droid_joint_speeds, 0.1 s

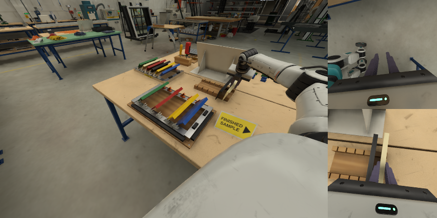R joints 71 80 -71 52 -114 66 52, 415 -828 87, 17 -47 -87, -97 -25 -5, 17. L joints 119 72 -107 113 102 -96 -36, 391 349 168, 0 0 -100, 97 22 0, 29. Torso joints 364. Base. Head -34 43. Camera 139 -48 489, 60 -41 -68, -57 -82 0

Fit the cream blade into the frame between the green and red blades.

[0.28, 0.01, 0.17, 0.04, -0.19, 0.37, -0.13, 1.00, -0.01, -0.01, 0.00, -0.01, 0.00, 0.00, 0.00, 0.77, 0.000, 0.000, 0.000, 0.00, 0.00, 0.00]
